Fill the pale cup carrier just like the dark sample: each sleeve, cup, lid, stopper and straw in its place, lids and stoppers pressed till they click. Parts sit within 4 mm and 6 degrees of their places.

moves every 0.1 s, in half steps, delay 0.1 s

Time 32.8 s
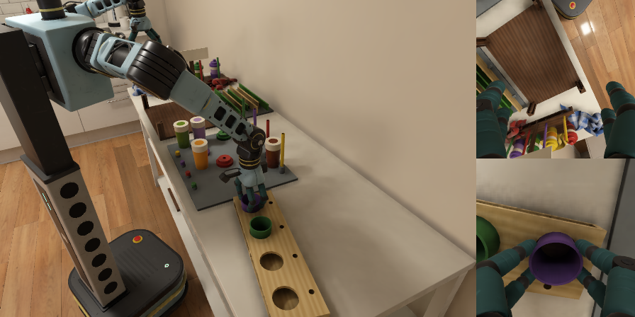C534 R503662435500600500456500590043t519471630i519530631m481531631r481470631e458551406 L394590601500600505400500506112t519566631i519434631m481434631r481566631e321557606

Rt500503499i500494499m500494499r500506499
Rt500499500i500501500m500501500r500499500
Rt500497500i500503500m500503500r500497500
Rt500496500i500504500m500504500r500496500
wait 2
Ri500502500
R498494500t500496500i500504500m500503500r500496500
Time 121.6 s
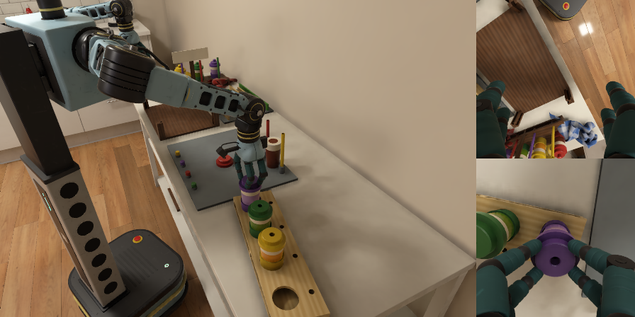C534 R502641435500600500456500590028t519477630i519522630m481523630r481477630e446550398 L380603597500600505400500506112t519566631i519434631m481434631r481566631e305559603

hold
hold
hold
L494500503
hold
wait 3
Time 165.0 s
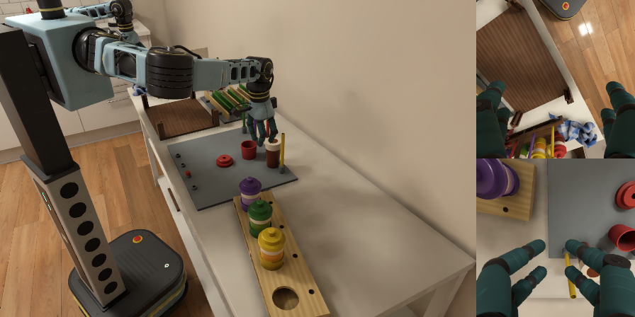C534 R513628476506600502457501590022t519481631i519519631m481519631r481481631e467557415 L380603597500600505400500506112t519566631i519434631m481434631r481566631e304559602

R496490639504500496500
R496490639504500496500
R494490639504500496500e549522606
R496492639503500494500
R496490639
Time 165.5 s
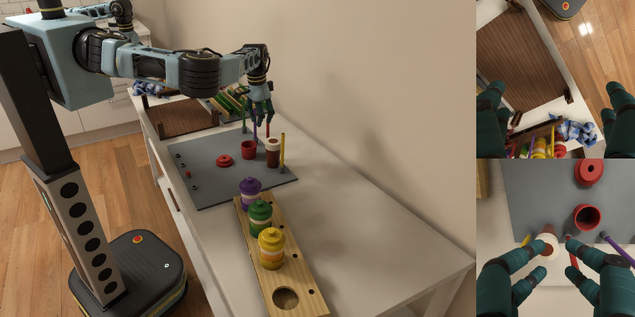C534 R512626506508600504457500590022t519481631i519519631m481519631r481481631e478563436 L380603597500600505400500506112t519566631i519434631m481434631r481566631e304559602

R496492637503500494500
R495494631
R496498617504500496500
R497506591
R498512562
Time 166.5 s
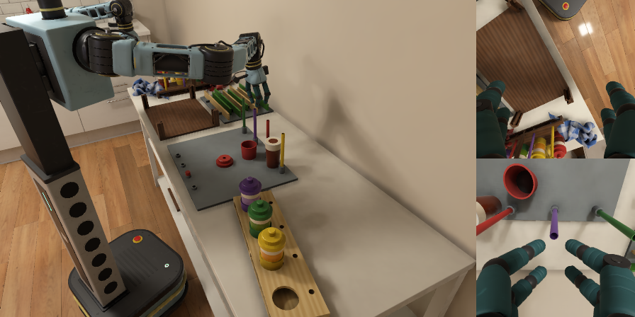C534 R512627540512599506456500590022t519481631i519519631m481519631r481481631e481567464 L380603597500600505400500506112t519566631i519434631m481434631r481566631e304559602

hold
R498512496
R497524494
R497536494
R497542494
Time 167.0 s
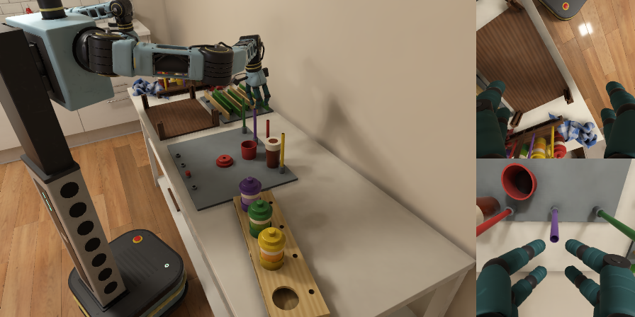C534 R512630539512599506457500590022t519481631i519519631m481519631r481481631e481568463 L380603597500600505400500506112t519566631i519434631m481434631r481566631e304559602

R498538496
R498530498
R498518498
hold
hold
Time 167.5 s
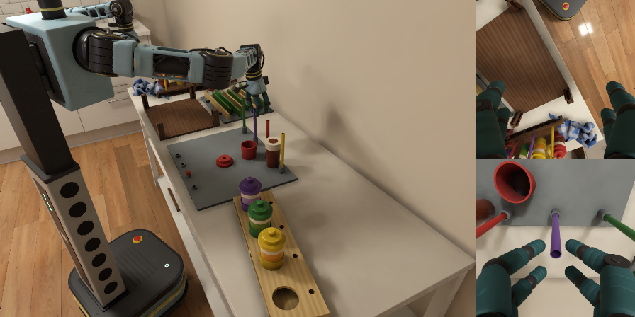C534 R512637539512599506457500590022t519481631i519519631m481519631r481481631e481570464 L380603597500600505400500506112t519566631i519434631m481434631r481566631e304559602

Rt500506500i500495500m500495500r500505500
hold
Rt500506500i500495500m500495500r500505500
Rt500506500i500495500m500495500r500505500
Rt500506500i500495500m500495500r500505500
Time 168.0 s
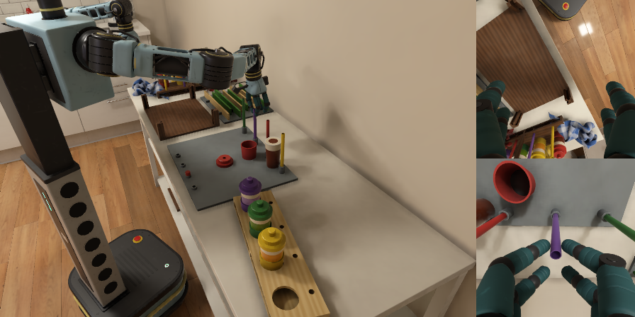C534 R512637539512599506457500590010t519487632i519514631m481514631r481486631e481570464 L380603597500600505400500506112t519566631i519434631m481434631r481566631e304559602

Rt500501500i500499500m500495500r500505500
Rt500500499m500495500r500505500
Rm500495500r500505500
Ri500499499m500495500r500505500
Rt500504499i500495498m500498499r500502499
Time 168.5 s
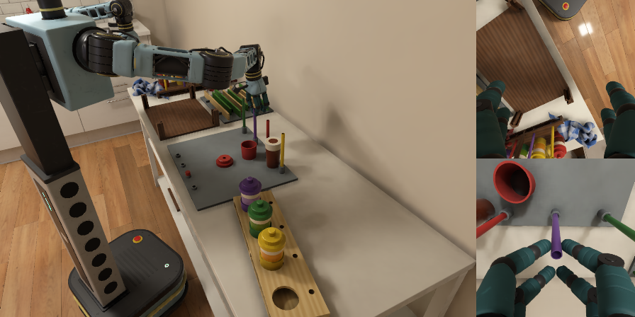C534 R512637539512599506457500590010t519488631i519514632m481507631r481493631e481570464 L380603597500600505400500506112t519566631i519434631m481434631r481566631e304559602

R498496498t500507498i500490497m500494497r500506497
R498484498t500510496i500486494m500489494r500511494
R498470498i500485494m500489494r500511494e504484504
R498460498t500509496m500489494
R500456498
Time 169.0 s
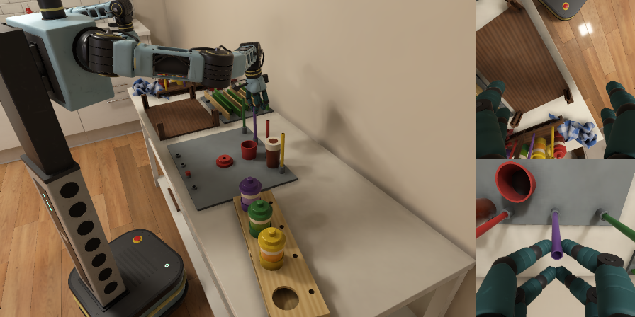C534 R512633539513599506457500590007t519490631i519513631m481506630r481494630e481569463 L380603597500600505400500506112t519566631i519434631m481434631r481566631e304559602

R500454498
R500456498
R498470498
R498484498
hold
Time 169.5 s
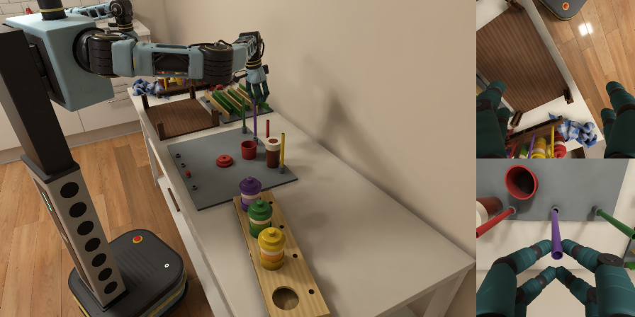C534 R512625539512599506457500590007t519490631i519513631m481506630r481494630e481566463 L380603597500600505400500506112t519566631i519434631m481434631r481566631e304559602

hold
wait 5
R498488478
R497476454
R498462422
R498458396
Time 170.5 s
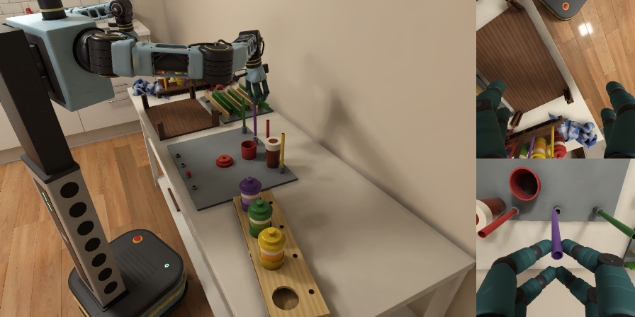C534 R512623535513599506457500590007t519490631i519513631m481506630r481494630e482565456 L380603598500600505400500506112t519566631i519434631m481434631r481566631e304559602

R498462376
R497470366
R500476361500500502500
R502480361
R504482359
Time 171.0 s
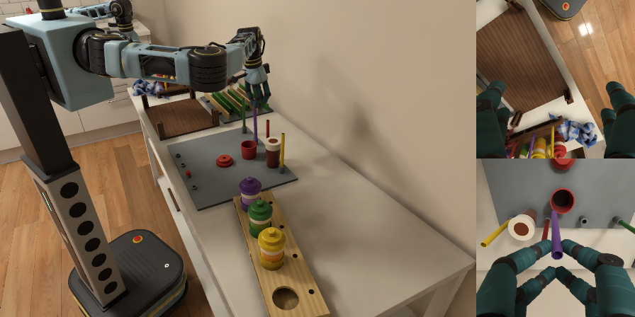C534 R512616509513599507457499590007t519490631i519513631m481506630r481494630e476560431 L380603597500600505400500506112t519566631i519434631m481434631r481566631e304559602

R504482359
R508480360
R510480360
R512482360500500502500
R514482360
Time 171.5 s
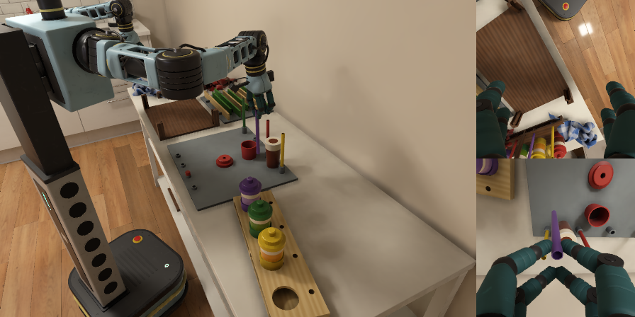C534 R514613483513599507456499590007t519490631i519513631m481506630r481494630e466556414 L380603597500600505400500506112t519566631i519434631m481434631r481566631e304560602

R514480362e432486440
R516480362
R519482363500500500500
R523484363
R525484365
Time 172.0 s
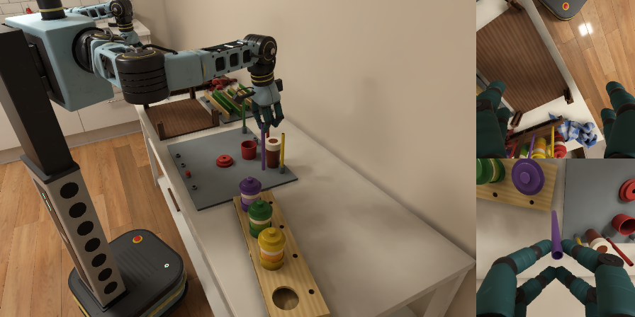C534 R518609451512599508456498590007t519490631i519513631m481506630r481494630e449552400 L380603597500600505400500506112t519566631i519434631m481434631r481566631e304559602

R527488365
R529494364
R531498364500500500500e487504493
R531504364e500510498
R533512366
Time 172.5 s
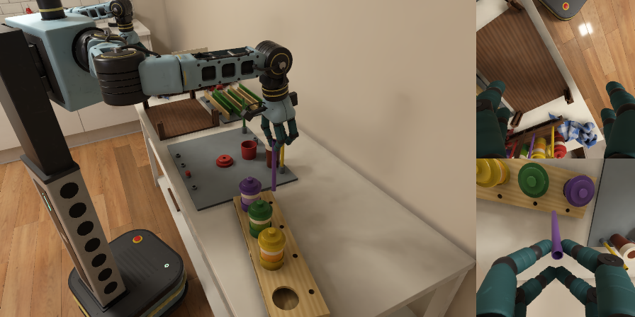C534 R524607422511599509456497590007t519490631i519513631m481506630r481494630e444552397 L380603597500600505400500506112t519566631i519434631m481434631r481566631e304559602

R535522368
R536530374
R533542388
R529550405
R521550432
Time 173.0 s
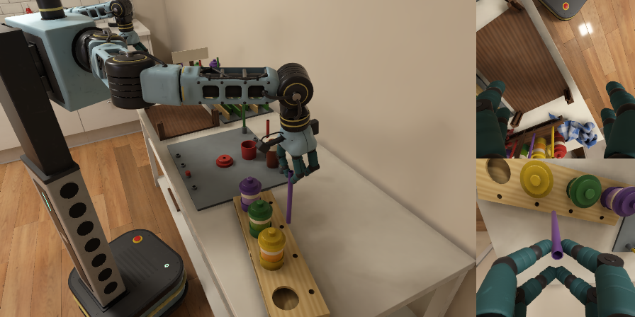C534 R532614396511599510456496590007t519490631i519513631m481506630r481494630e451555401 L380603597500600505400500506112t519566631i519434631m481434631r481566631e304559602

R514542458
R504526480
R501512492
hold
hold
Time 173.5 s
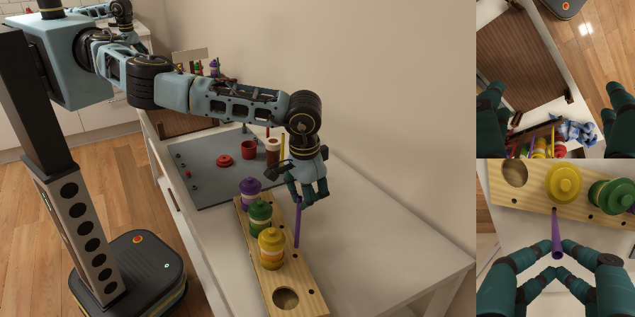C534 R534621388511599509456497590007t519490631i519513631m481506630r481494630e454556403 L380603597500600505400500506112t519566631i519434631m481434631r481566631e304559602

hold
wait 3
R496498502
hold
R496498502
hold
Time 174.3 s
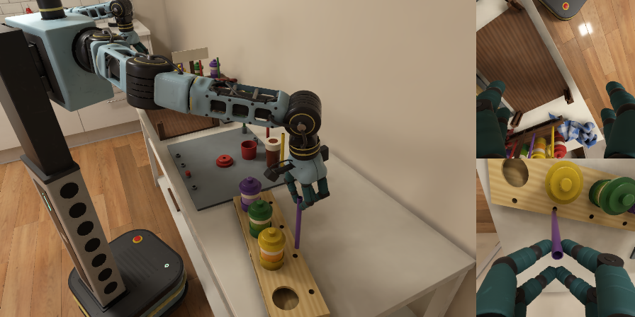C534 R534621389512599509456497590007t519490631i519513631m481506630r481494630e454556403 L380603597500600505400500506112t519566631i519434631m481434631r481566631e304559602

hold
R496510502
R494522503
R494534503
R496536502
R496532500
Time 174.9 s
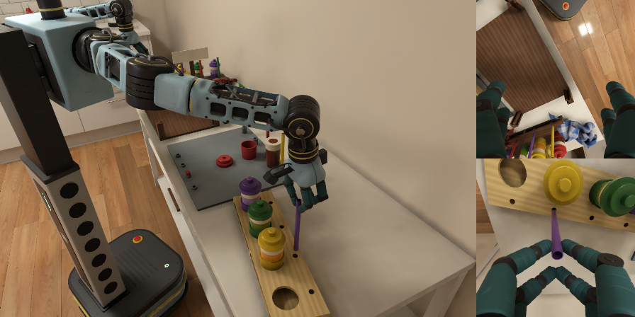C534 R534625389512599509456497590007t519490631i519513631m481506630r481494630e455557404 L380603597500600505400500506112t519566631i519434631m481434631r481566631e304559602

R496526500
R496522498
R498520500
hold
R498506500
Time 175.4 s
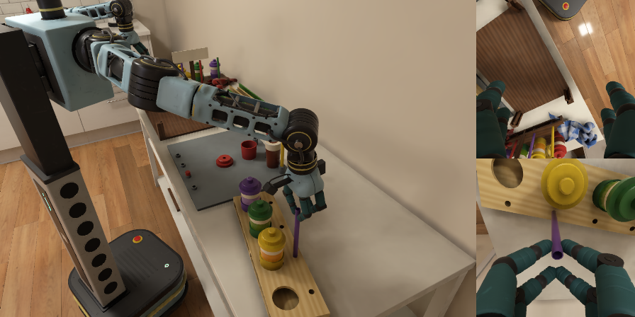C534 R534631389512599509456497590007t519490631i519513631m481506630r481494630e456558404 L380603597500600505400500506112t519566631i519434631m481434631r481566631e304559602

hold
Rt500508497i500485493
hold
hold
R496510500
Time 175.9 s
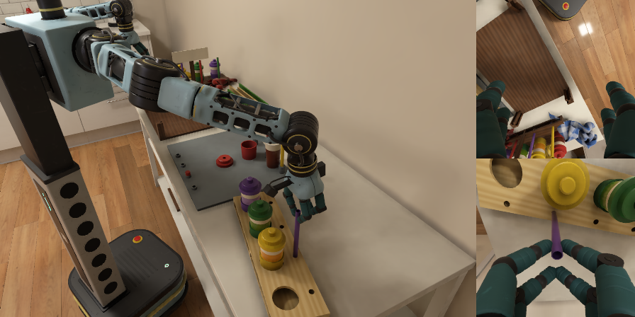C534 R534632389512599509456497590007t519490631i519513631m481506630r481494630e456558405 L380603597500600505400500506112t519566631i519434631m481434631r481566631e304559602

R496522500
R498526500
R498524500t500506498i500489496m500492497r500508497
Rt500502499i500496499m500497499r500503499
Rt500499500i500501500m500501500r500499500
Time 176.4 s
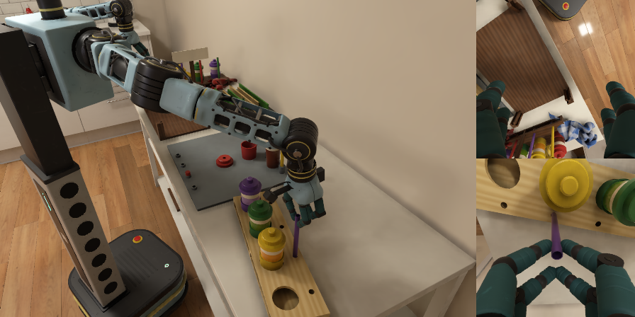C534 R534636389512599509456497590007t519490631i519513631m481506630r481494630e457559406 L380603597500600505400500506112t519566631i519434631m481434631r481566631e304559602

Rt500497500i500503500m500503500r500497500
Rt500495500i500505500m500505500r500495500
Rt500494499i500506499m500508500r500492500
Rt500496500i500503500m500508501r500492501
Ri500499500
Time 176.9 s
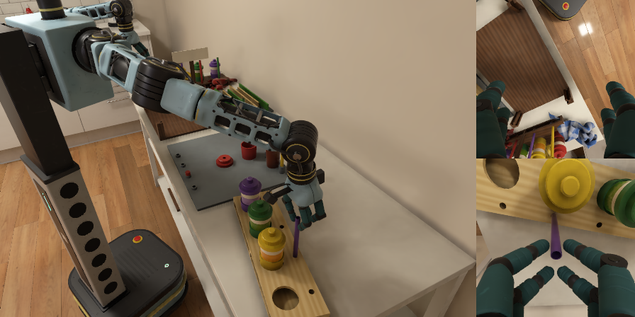C534 R534637389512599509456497590019t519484631i519518631m481512631r481488631e457559406 L380603597500600505400500506112t519566631i519434631m481434631r481566631e304559602

R496496500t500498500i500501500m500506500r500494500
R496478500502500500500t500498500
R496456500m500503500r500497500
R497436506
R496430517
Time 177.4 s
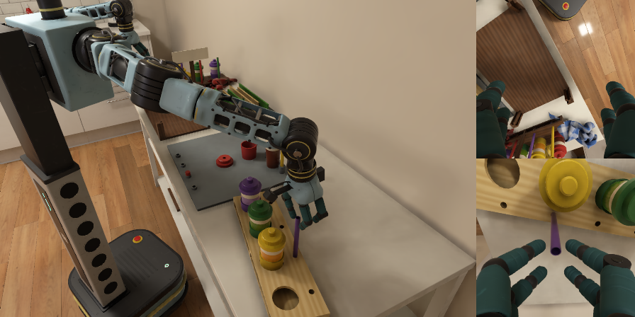C534 R534632390512599509456497590023t519481631i519519631m481519631r481481631e456558404 L380603597500600505400500506112t519566631i519434631m481434631r481566631e304559602

R494442543
R491462569i500499500
R490480600
R488490618500500500500
R485494632500500500500
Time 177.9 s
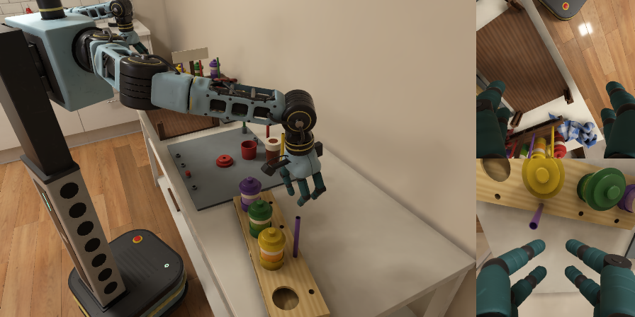C534 R533623402512599509456497590022t519481631i519519631m481519631r481481631e451555401 L380603597500600505400500506112t519566631i519434631m481434631r481566631e304559602

R483498636e504500502
R484498638500500500500e511504507
R486498638
R486498638
R485498636
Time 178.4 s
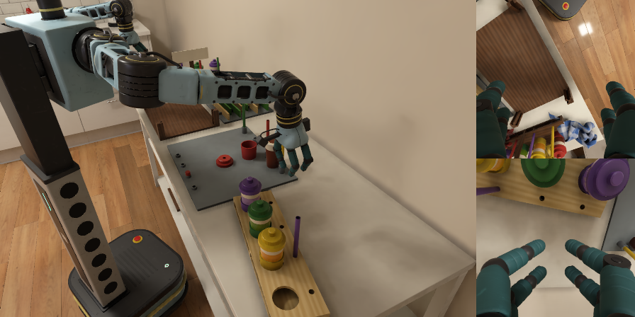C534 R531623431512599508457498590022t519481631i519519631m481519631r481481631e453555403 L380603597500600505400500506112t519566631i519434631m481434631r481566631e304559602

R483498636500498500500
R483498636
R483498636
R485498636
R485498636
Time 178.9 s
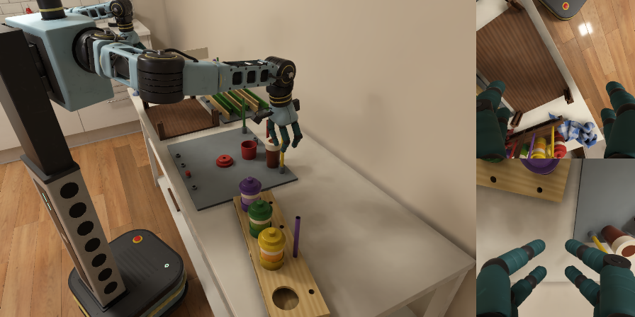C534 R528623460512599507456499590022t519481631i519519631m481519631r481481631e463556411 L380603597500600505400500506112t519566631i519434631m481434631r481566631e304559602

R485498636500500498500
R485498636
R485498636
R485498634500500500500
R485498634e548510596
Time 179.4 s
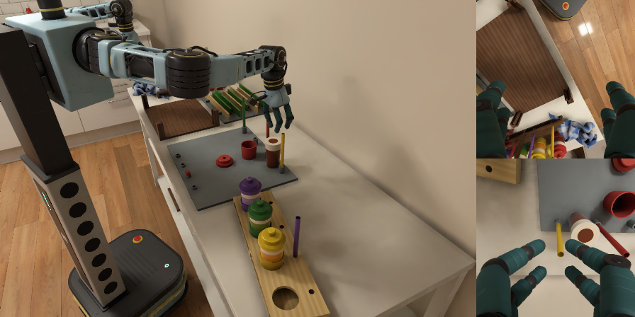C534 R526623485512599506456500590022t519481631i519519631m481519631r481481631e472559422 L380603597500600505400500506112t519566631i519434631m481434631r481566631e304559602

R484502624
R487506610
R490514581
R491520553
R495516527
